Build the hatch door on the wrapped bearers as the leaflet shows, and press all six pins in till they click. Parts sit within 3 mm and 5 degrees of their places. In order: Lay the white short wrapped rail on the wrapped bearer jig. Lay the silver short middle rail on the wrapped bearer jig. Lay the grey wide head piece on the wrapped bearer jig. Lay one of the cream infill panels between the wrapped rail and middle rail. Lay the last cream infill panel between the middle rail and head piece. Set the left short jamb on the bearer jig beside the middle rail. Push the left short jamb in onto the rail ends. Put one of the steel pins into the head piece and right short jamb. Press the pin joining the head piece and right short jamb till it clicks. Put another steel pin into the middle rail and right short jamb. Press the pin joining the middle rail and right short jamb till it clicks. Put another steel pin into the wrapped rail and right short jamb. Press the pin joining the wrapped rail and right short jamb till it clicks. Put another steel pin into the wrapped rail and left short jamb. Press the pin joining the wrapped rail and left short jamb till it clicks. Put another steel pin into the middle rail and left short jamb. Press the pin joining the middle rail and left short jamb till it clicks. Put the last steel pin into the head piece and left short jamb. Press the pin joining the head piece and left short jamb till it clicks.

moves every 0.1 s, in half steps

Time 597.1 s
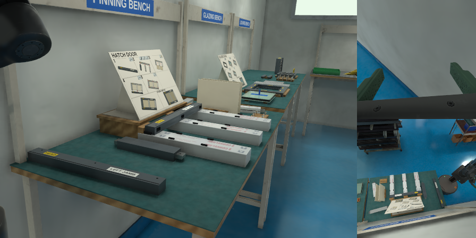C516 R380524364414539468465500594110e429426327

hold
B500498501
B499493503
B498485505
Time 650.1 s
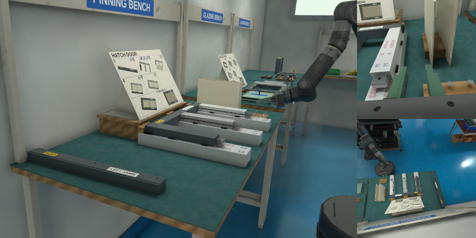C516 R600577612414530542544502590028e684471587

R446502586507500519500
R447502579507502517500
R455502555506502513500
R467502531
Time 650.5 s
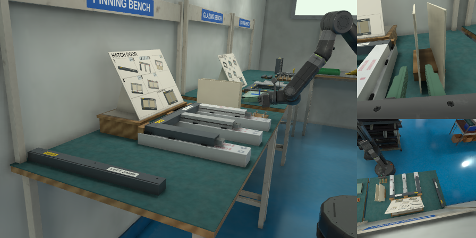C516 R588578628412518543544502590028e676481595

R484500512
hold
hold
hold
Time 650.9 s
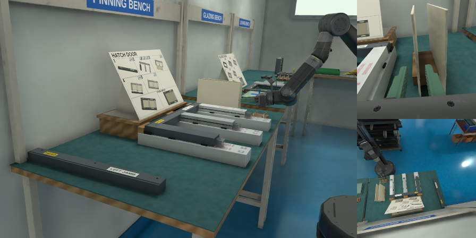C516 R586579629412517543544502590028e675482596

R495498505
R487500508
R475502514
R464504521
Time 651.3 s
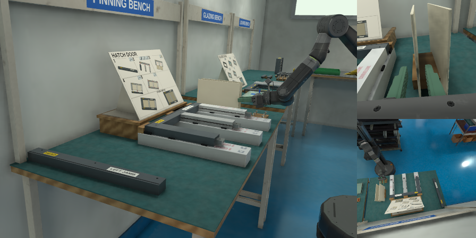C516 R583579631412517543545502590028e674484598

R457506526
R455506525
R456504523
R460506522
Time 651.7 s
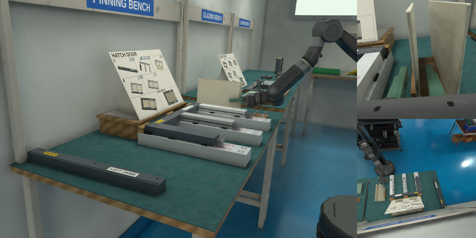C516 R571581636412517544545502589028e671489602

R471502516
R484500512
R495498505
hold
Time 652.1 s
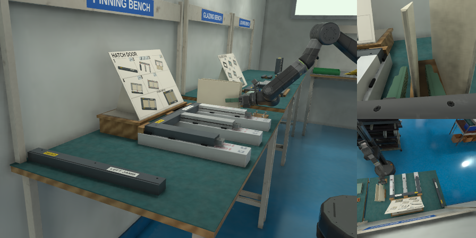C516 R568582638412517543545502590028e670492604

hold
R502498500500500500472
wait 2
R502496500
hold
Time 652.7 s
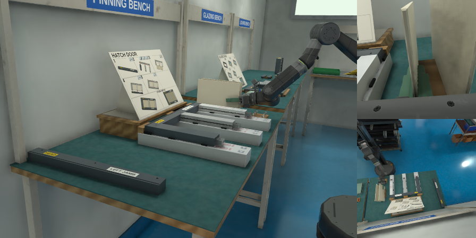C516 R568582638412518544545502589004e670492604

hold
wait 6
R502484500
R504470501
R506450499500500502500
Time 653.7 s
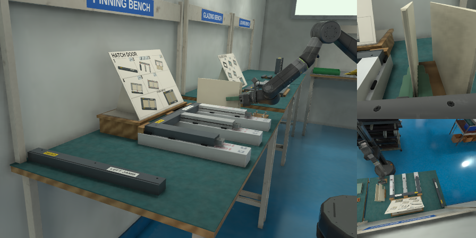C516 R568579638412518543544502590004e671489604

R509436497
R515414494
R522406489
R530420476509500497500
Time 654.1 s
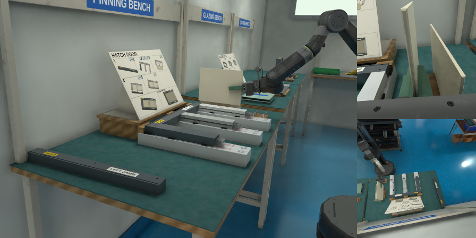C516 R570565637412518543544503590004e678476604

R535448461517500493500
R539476444524500490500
R543496432531500487500
R546506428533500485500
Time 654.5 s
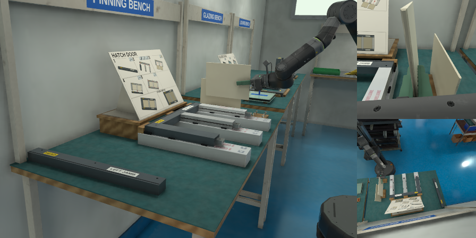C516 R579557625413518546544484588004e684469597

R546506428533498485500
R546508428533498485500
R546510428535500485500
R546512426535500485500
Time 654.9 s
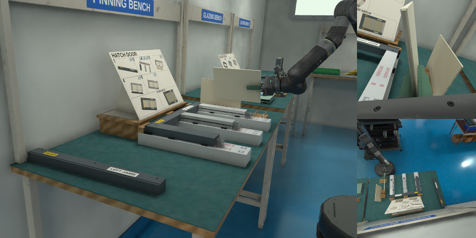C516 R587559611415517550540460583004e687468586

R546510426533500485500
R546512428533500485500
R546514428533500485500
R546516428533498485500
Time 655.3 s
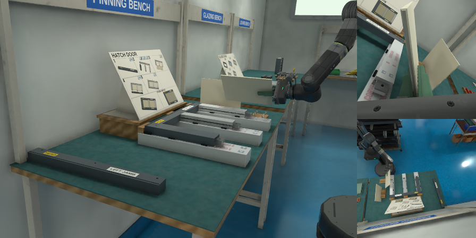C516 R597562595417514554534436569004e689470574

R546516428533498485500
R546518428533500485500
R546520426533500485500
R546522426533500485500
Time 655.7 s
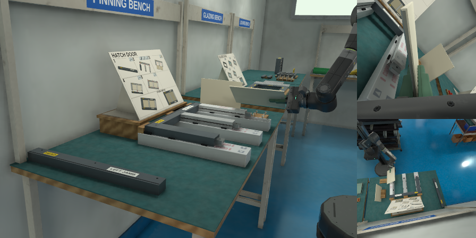C516 R608567577418510557523416549004e692475561

R546522428533500485500
R546524428533500485500
R546524428533498485500
R546526426533498485500
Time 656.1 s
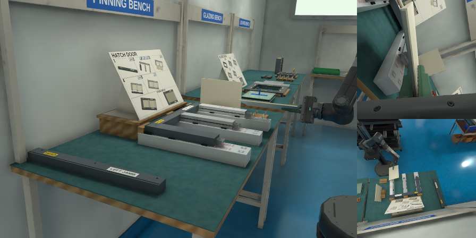C516 R616572563419507559513405529004e696482549

R546528428533500485500
R541530434531500487500
R533534445526498488500
R513540470517498493500
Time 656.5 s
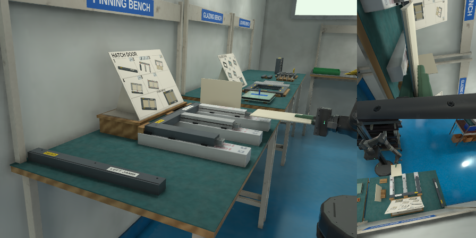C516 R626580547419502559500400504004e700491537

R493544495
R478534511502500500500
R475518514
R480506511
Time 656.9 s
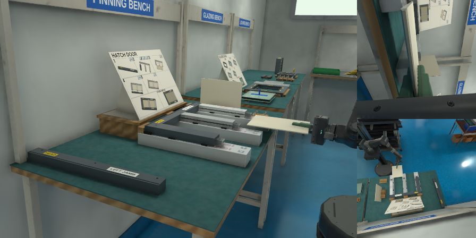C516 R623588547419501559499400500004e697499536

R487500508
hold
hold
R502496502502500502500
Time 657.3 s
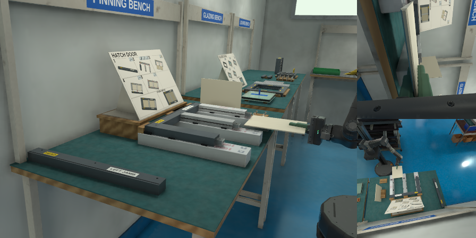C516 R621588548419501559499400500004e696499537

hold
hold
R500498500500500502500
R500498502
R497498506
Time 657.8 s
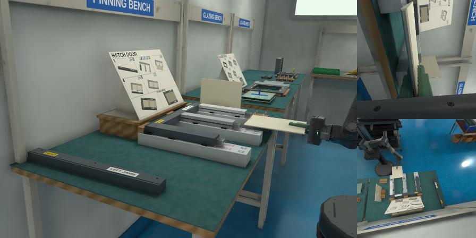C516 R620588548419501559499400500004e695500537

R493498507
R487498508
R482498511
R480498513
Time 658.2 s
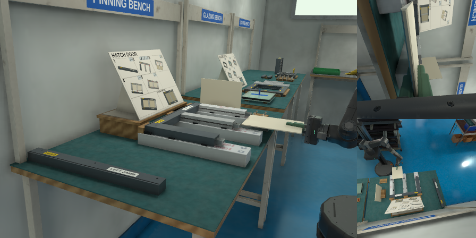C516 R617588550419501559499400500004e694500539

R477496515
R478496513
R482498511
R484498510
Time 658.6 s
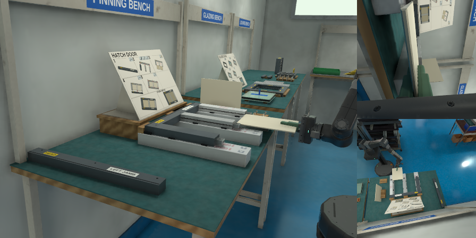C516 R613588552419501559499400500004e691501541

R487496508
R489496506
R493496505
hold
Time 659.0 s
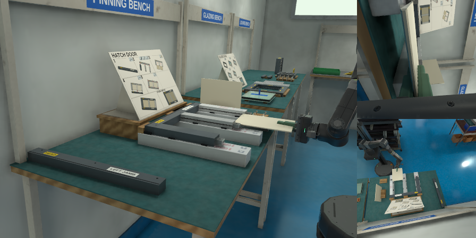C516 R610588554419501559499400500004e690502542

hold
hold
R498496502
R491498505
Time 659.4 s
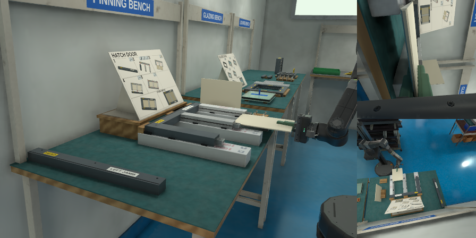C516 R609588554419501559499400500004e690502543

R482498509501500504500
R475500514
R464500521
R456498523501500504500
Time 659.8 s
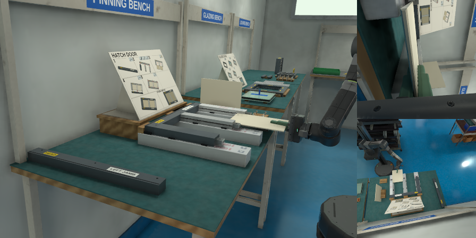C516 R604589557419500559500400500004e687504545

R447498528
R443496529
R438496533
R438496533
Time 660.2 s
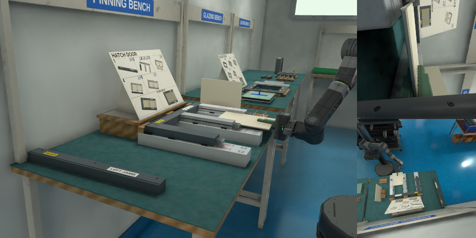C516 R589589564420499559501400500004e681508551

R438496533
R438496533
R440496533
R440496533
